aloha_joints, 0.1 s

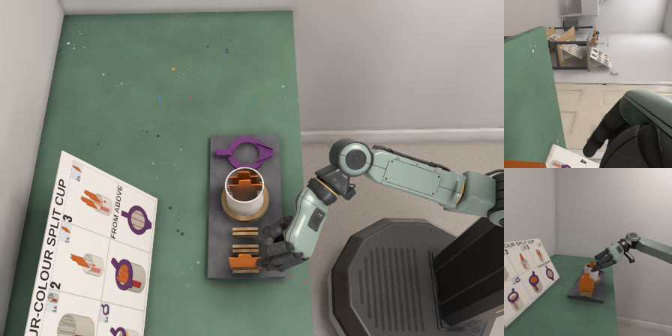R joints 10 -10 116 59 -68 -120, 546 100 167, 80 13 -59, -3 98 18, 18, tips 20 30 149, 20 82 150, 8 53 89, -13 49 80. Torso joints 784. Camera 548 398 1181, 2 -43 -90, -100 -3 -1
[0.179, -0.178, 2.020, 1.031, -1.194, -2.093, 0.16, 0.020, 0.030, 0.149, 0.020, 0.082, 0.150, 0.008, 0.053, 0.089, -0.013, 0.049, 0.080, 0.784]

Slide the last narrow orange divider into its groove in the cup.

[0.178, -0.175, 2.010, 1.035, -1.190, -2.100, 0.13, 0.020, 0.033, 0.149, 0.020, 0.080, 0.150, 0.008, 0.053, 0.089, -0.013, 0.048, 0.079, 0.784]
